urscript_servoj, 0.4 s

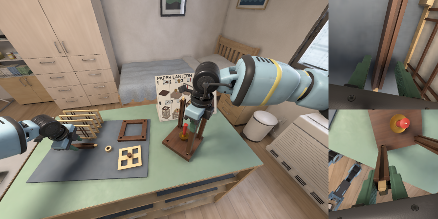R joints 116 33 -96 104 -83 88 21, 456 -128 245, 0 -1 -100, 77 -64 1, 22. L joints 98 64 -106 88 80 -53 -60, 515 447 51, 23 0 -97, 97 2 23, 42. Torso joints 478. Base. Camera 147 -2 607, 75 -2 -66, -2 -100 0
servoj([2.0195, 0.5720, -1.6690, 1.8221, -1.4494, 1.5328, 0.3618]) # right
rq_move(205) # right
servoj([1.7027, 1.1216, -1.8574, 1.5385, 1.3908, -0.9292, -1.0513]) # left
rq_move(157) # left
set_torso([0.478])
set_base([0.000, 0.000, 0.0000])

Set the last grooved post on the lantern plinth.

servoj([1.9907, 0.5774, -1.6802, 1.8284, -1.4774, 1.5046, 0.3630]) # right
rq_move(255) # right
servoj([1.6640, 1.0894, -1.8554, 1.4818, 1.4085, -0.8970, -1.0808]) # left
